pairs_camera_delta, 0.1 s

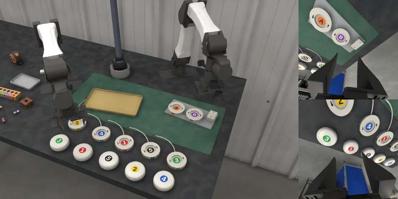R -287 95 1131, 13 87 48, 95 -25 19, 75. L 239 -13 1251, -1 86 51, 100 -1 4, 59. Camera 944, 0 -75 -67

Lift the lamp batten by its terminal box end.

R: position x=+40 y=+14 z=-12 rotation rx=-5.1 ry=-1.4 rz=-4.2 | L: position x=+11 y=+2 z=+4 rotation rx=-3.9 ry=+4.2 rz=+4.1
